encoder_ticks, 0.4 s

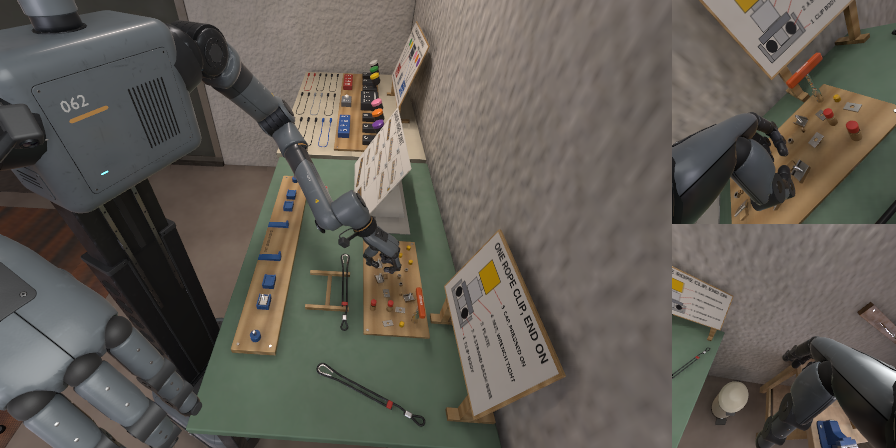R joints 26 50 7 138 54 -115 40, 477 -283 532, 0 0 -100, 100 0 0, 96, tips 17 -13 122, 29 106 123, 6 107 125, -18 107 121. L joints 2 45 -40 93 -1 -47 70, 509 306 55, 0 0 -100, -97 -25 0, 4, tips 17 -32 108, 25 -61 110, 6 -44 75, -13 -40 67. Torso joints 865. Base. Camera 671 -300 794, -34 65 -68, 88 47 2
2347,2619,2133,3615,2666,739,2501,96,17,-13,122,29,106,123,6,107,125,-18,107,121,2067,2564,1588,3111,2042,1518,2842,4,17,-32,108,25,-61,110,6,-44,75,-13,-40,67,865,0,0,2048

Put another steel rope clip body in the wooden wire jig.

2347,2619,2133,3615,2666,739,2501,96,17,-13,122,29,106,124,6,107,125,-18,107,121,2076,2547,1570,3064,2020,1548,2861,5,17,-31,108,26,-61,109,6,-44,74,-13,-40,66,865,0,0,2048
